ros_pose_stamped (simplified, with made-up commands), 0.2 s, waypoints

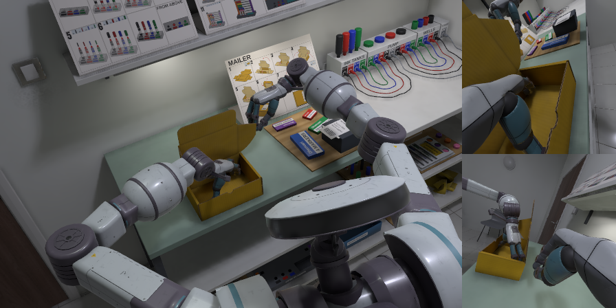R 926 -107 953, -22 42 -88, 7 91 41, 0, tips 21 50 152, 30 65 154, 6 63 154. L 783 76 819, 0 0 -100, -77 64 0, 119, tips 21 32 141, 30 -148 142, 5 -148 142. Base. Camera -269 260 1879, 75 -16 -64, -29 -95 -11
right_pose: {position: {x: 0.9257, y: -0.1071, z: 0.9532}, orientation: {x: -0.011, y: -0.969, z: -0.215, w: 0.117}}
right_gripper: {position: 0.0000}
right_thumb: {thumb_x: 0.0207, thumb_y: 0.0502, thumb_z: 0.1524}
right_index: {index_x: 0.0302, index_y: 0.0646, index_z: 0.1545}
right_middle: {middle_x: 0.0056, middle_y: 0.0633, middle_z: 0.1543}
left_pose: {position: {x: 0.7831, y: 0.0764, z: 0.8188}, orientation: {x: 0.423, y: -0.906, z: 0.002, w: 0.002}}
left_gripper: {position: 0.1190}
left_thumb: {thumb_x: 0.0213, thumb_y: 0.0320, thumb_z: 0.1412}
left_index: {index_x: 0.0302, index_y: -0.1476, index_z: 0.1416}
left_middle: {middle_x: 0.0055, middle_y: -0.1484, middle_z: 0.1425}
base: {forward: 0.0000, left: 0.0000, turn_left: 0.000}

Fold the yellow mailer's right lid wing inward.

right_pose: {position: {x: 0.9182, y: -0.0897, z: 0.9555}, orientation: {x: -0.015, y: -0.969, z: -0.215, w: 0.120}}
right_thumb: {thumb_x: 0.0216, thumb_y: 0.0523, thumb_z: 0.1519}
right_index: {index_x: 0.0305, index_y: 0.0629, index_z: 0.1546}
right_middle: {middle_x: 0.0062, middle_y: 0.0636, middle_z: 0.1539}
left_pose: {position: {x: 0.7821, y: 0.0765, z: 0.8083}, orientation: {x: 0.423, y: -0.906, z: 0.002, w: 0.002}}
left_thumb: {thumb_x: 0.0215, thumb_y: 0.0324, thumb_z: 0.1410}
left_index: {index_x: 0.0302, index_y: -0.1476, index_z: 0.1415}
left_middle: {middle_x: 0.0054, middle_y: -0.1485, middle_z: 0.1424}
base: {forward: -0.0002, left: 0.0001, turn_left: 0.000}
